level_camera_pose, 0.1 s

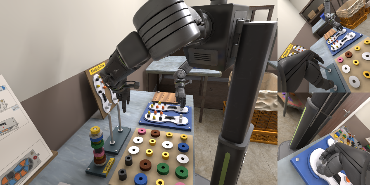R 268 530 983, 0 100 1, -5 1 -100, 15, tips 13 22 104, 20 52 105, 6 48 106, -8 34 55, -18 33 50. L -64 334 631, 0 100 0, -14 0 -99, 38, tips 13 -5 104, 12 -73 105, 5 -36 63, -9 -33 55, -18 -33 50. Base. Camera 572, -1 40 92, 100 3 0
R567633496500600501495501400015t500500500i500500500m500500500r500500500l500500500 L484584408500600500486500401038t500500500i500500500m500500500r500500500l500500500 B500500500

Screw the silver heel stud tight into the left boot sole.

R567633496500600501495501400000t500510498i499494499m500497498r500500498l500500498 L484584408500600500486500401037t500501500i500499500
